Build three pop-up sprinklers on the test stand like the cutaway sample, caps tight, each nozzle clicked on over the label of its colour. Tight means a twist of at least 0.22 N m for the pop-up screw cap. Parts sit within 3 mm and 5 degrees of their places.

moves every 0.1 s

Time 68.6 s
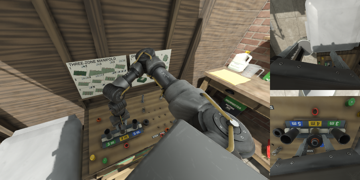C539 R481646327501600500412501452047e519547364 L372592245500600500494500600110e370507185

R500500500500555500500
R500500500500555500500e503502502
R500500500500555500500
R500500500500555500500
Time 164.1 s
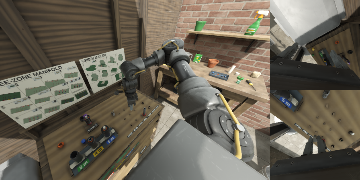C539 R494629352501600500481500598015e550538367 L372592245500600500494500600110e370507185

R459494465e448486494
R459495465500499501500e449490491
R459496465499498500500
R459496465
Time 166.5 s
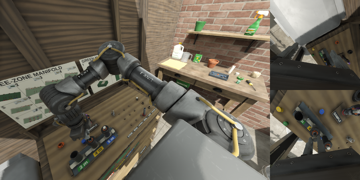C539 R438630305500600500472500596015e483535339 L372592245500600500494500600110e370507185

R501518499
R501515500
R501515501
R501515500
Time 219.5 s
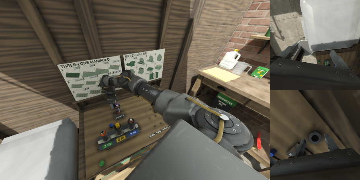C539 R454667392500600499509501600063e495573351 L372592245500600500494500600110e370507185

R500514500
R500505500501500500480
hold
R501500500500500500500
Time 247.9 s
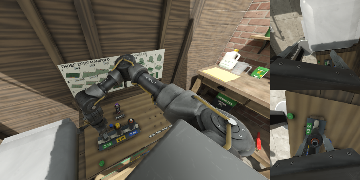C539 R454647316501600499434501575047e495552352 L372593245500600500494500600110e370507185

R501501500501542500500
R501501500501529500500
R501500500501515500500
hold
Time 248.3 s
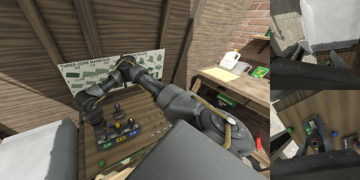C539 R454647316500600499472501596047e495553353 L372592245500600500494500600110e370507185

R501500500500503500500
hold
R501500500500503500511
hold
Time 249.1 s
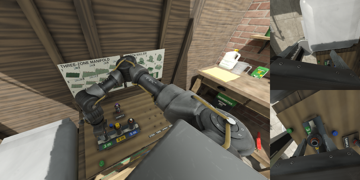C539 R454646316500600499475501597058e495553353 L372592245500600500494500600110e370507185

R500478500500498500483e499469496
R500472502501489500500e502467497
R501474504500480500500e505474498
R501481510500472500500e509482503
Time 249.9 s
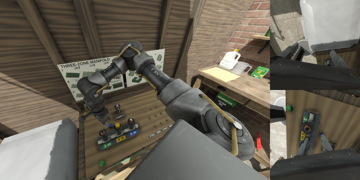C539 R455636327500600500418500557041e501538354 L372592245500600500494500600110e370507185

R504520530500464500500
R503526528500465500500
R503532526500465500500
R503537521500465500500
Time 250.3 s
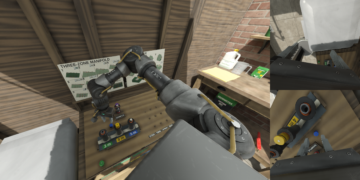C539 R457648339501600499400501509041e504544357 L372592245500600500494500600110e370507185

R503538516500467500500
R501531509501475501500
R500522504501483501500e496510499
R501511500500491500500
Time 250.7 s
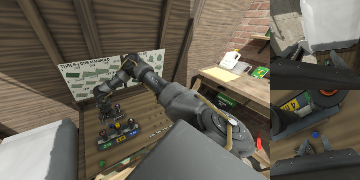C539 R457660342501600500403501475041e503552357 L372592245500600500494500600110e370507185

R500503500500497500500
hold
hold
hold
R500510499e501511502
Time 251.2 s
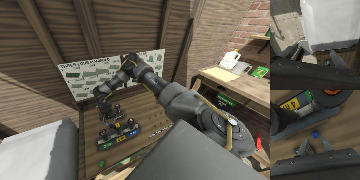C539 R457661342500600500403500474041e502552357 L372592245500600500494500600110e370507185

R499520498500500501500e502524502
R499524498e501527501
R499520500e500524500
R500513500e501516500
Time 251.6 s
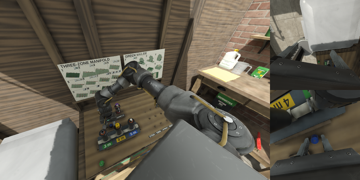C539 R457670342500600500403500474041e503562357 L372592245500600500494500600110e370507185

R501506500e503509501
Re502505501
hold
hold
R500500500500500500460
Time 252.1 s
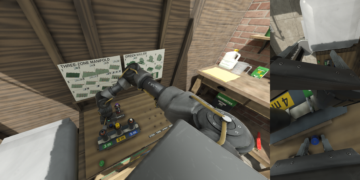C539 R457671342500600500403500474041e504565358 L372592245500600500494500600110e370507185

hold
hold
hold
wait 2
R500499500
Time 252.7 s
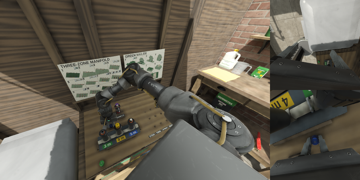C539 R457671342500600500403500474025e503565358 L372592245500600500494500600110e370507185

R500496500
R501491500
R504480499500503500500
R508468498500507500500
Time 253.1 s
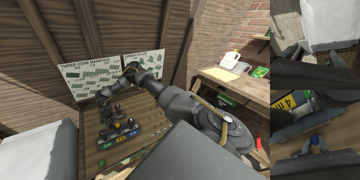C539 R458666342500600500403500476025e505562358 L372592245500600500494500600110e370507185

R515461498500510500500
R523459497500510500500
R529459496500510499500
R532461495500510499500e527471508
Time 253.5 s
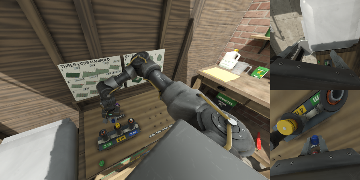C539 R466649340499600501400499490025e514550363 L372592245500600500494500600110e370507185

R535464494499509499500e530472507
R537467494499509500500e535475507
R539471494500510500500
R541475494500511499500
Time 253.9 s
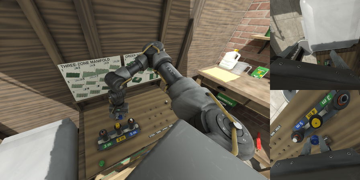C539 R482635338499600501400499505025e529539366 L372592245500600500494500600110e370507185

R539484494499512499500
R535491494499513499500
R523498496500511499500
R511501498500508500500
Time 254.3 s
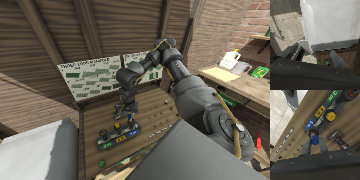C539 R495630335500600501402499522025e541537367 L372592245500600500494500600110e369507185

R504502499500505500500
R501501500
hold
hold
hold
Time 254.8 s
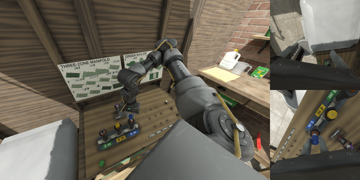C539 R497631335500600501404499526025e542537367 L372592245500600500494500600110e370507185

hold
hold
R501508500
R501515500499500499500
R501517500
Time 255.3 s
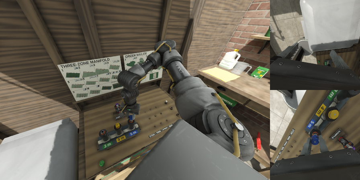C539 R497634335500600500404500526025e541540368 L372592245500600500494500600110e370507185

R500517500
R500515500e496509501
R500512500
R501511500
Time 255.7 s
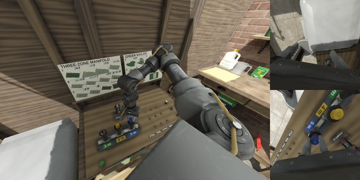C539 R497640335500600500403500526025e540544368 L372592245500600500494500600110e370507185

R501512500
R501512500
R501512500
hold
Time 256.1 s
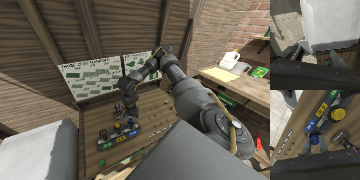C539 R496641336500600500403500526025e539545369 L372593245500600501494499600110e369508185

R501511500
R501506500
R501501500
R501497500
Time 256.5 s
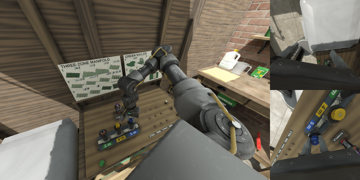C539 R497641335500600500403500526025e540545368 L372592245500600500494500600110e370507185

R501495500
R501495500
hold
hold
R500495500500500500512
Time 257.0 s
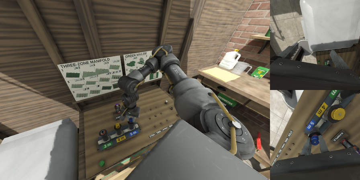C539 R497641335500600499403501526025e540545368 L372592245500600500494500600110e370507184

hold
hold
hold
hold
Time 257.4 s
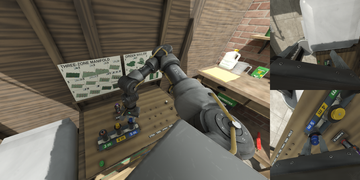C539 R497641335500600499403501526025e540545368 L372592245500600500494500600110e370507184

hold
hold
R501500499
R501496500
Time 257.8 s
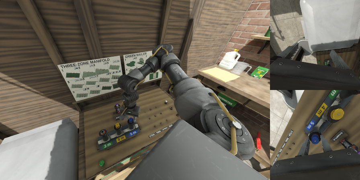C539 R497639335500600499404500526037e540544368 L372592245500600500494500600110e370507185

R501487500
R505482504500500500494
R513483509
R524489518
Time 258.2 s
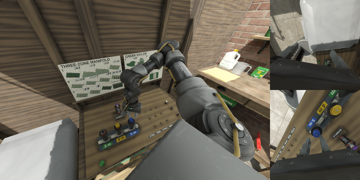C539 R501633338500600500403500526031e546539368 L372593245500600500494500600110e370507185

R534496527e549499498
R540502533e557504496
R541506533e555508493
R542507533e556513491
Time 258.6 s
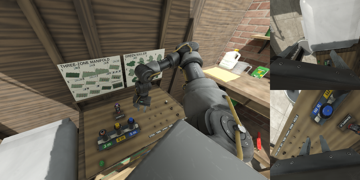C539 R517633351500600499403500526031e568541366 L372592245500600500494500600110e370507184

R541508532e550514488
R541509533
R541510533
R541509533
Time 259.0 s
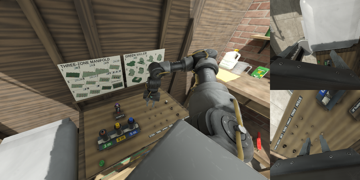C539 R535637366500600499404500526031e589547360 L372592245500600500494500600110e370507185

R541510533
R540510532
R539511532
R540511533e517505489
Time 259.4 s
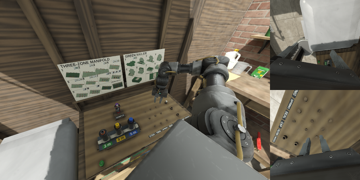C539 R553642379500600499404500526031e601552354 L372592245500600500494500600110e370507185

R539511532
R539512533
R540513533
R538514532
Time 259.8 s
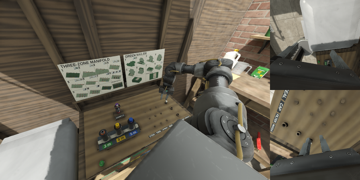C539 R570647393500600499404500526031e605555351 L372592245500600500494500600110e370507185

R536517530
R530518525
R519517518e494509504 Le500500501
R510513510
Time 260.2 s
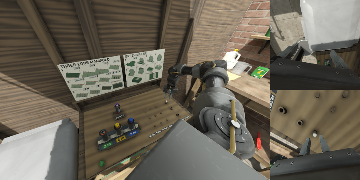C539 R581655402500600499404500526031e603558352 L372592245500600500494500600110e370507185

hold
hold
R499499500
hold
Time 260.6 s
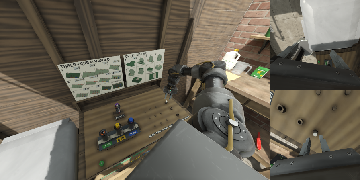C539 R582655403500600499404500526031e603559353 L372592245500600500494500600110e370507185

hold
R499510499501500500500
R499520499
R499523499
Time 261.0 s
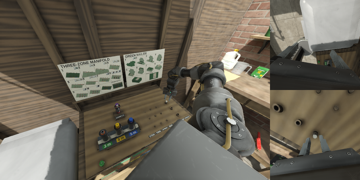C539 R581661402500600500403500526031e602560353 L372592245500600500494500600110e370507185

R499520500
R500513499
R500505499
R500501500
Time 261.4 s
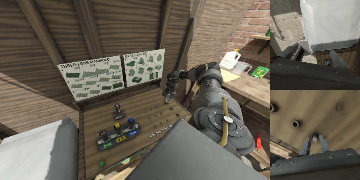C539 R581666402500600500404500526031e600562354 L372592245500600500494500600110e370507185

hold
hold
R500500500500500500481
hold
hold
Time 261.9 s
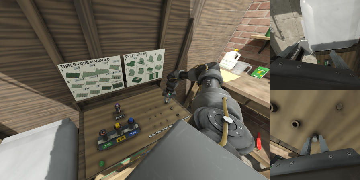C539 R581666402500600500403500526020e600562354 L372592245500600500494500600110e370507185

hold
hold
hold
R500498500500500500497
R500488500500500500497
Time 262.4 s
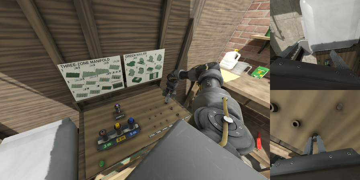C539 R581665402500600500404500526015e600562354 L372592245500600500494500600110e370507185

R498477499
R493471495
R486470489
R474471482
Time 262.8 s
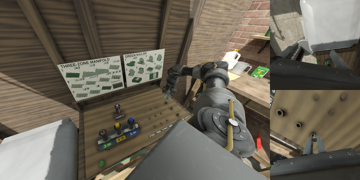C539 R577653399500600501404500526015e604559352 L372592245500600500494500600110e370507185

R465474476
R460476473
R459479472
R458481471e490491506
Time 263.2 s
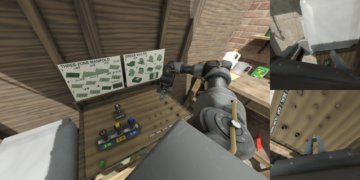C539 R560643388501600501404500526015e605556351 L372592245500600500494500600110e370507185

R457483470e484490510
R457484471e481491512
R455485470e477489514
R456486470e471484515
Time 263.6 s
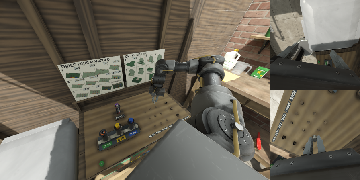C539 R541636376500600501404500526015e597552356 L372592245500600500494500600110e370507185

R456486469e468482515
R456487469e464481515
R456488470e459478514
R456488470e456479513
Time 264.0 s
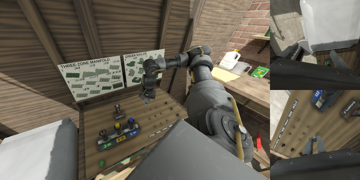C539 R523631363501600501404500526015e582543363 L372592245500600500494500600110e370507185

R457489470e453482510
R456490470
R456491470
R456492469
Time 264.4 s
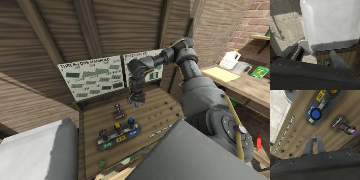C539 R504626350501600501404500526015e560536366 L372592245500600500494500600110e370507185

R455493469
R456494470e443489495
R456495470e444490492
R455497469e444493489
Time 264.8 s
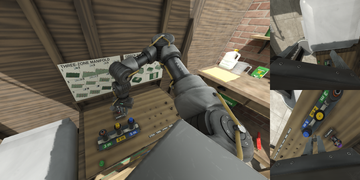C539 R485624337501600501404500526015e536532365 L372592245500600500494500600110e370507185

R455499469
R456500470
R456501469
R457503470
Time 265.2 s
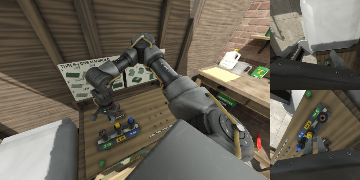C539 R465624324501600500404501526015e513532358 L372592245500600500494500600110e370507185

R460505472e456503478
R469507479e467503482
R480508486
R491506493
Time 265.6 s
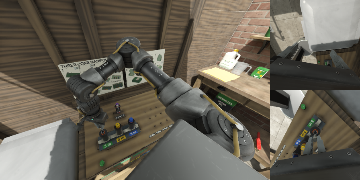C539 R454628316501600500404501526015e498534351 L372592245500600500494500600110e370507185

hold
hold
hold
hold
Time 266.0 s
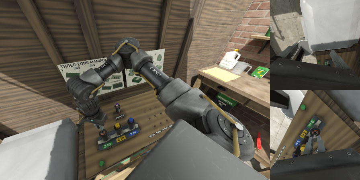C539 R453628316500600500404500526015e497534350 L372592245500600500494500600110e370507185

hold
hold
R500500500
hold
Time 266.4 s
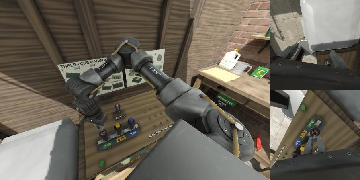C539 R453628316500600500403500526015e497534350 L372592245500600500494500600110e370507185

hold
R500509500
R500517501
R501518501
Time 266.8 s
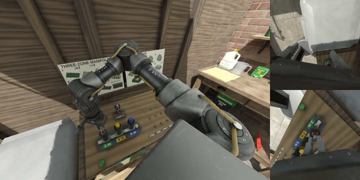C539 R453632316500600500404500526015e496537351 L372592245500600500494500600110e370507185

R501515501
R500514500
R500515499
R500510499
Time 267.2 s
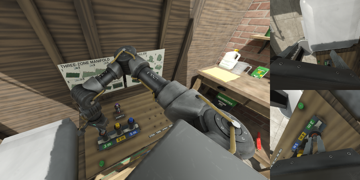C539 R453638316500600500403500526015e495542351 L372592245500600500494500600110e370507185

R500505500
hold
hold
hold
R501500500500500501511
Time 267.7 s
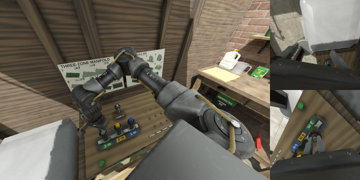C539 R453639316500600500403500526015e495543351 L372592245500600500494500600110e370507185

hold
R500500500
hold
hold
hold
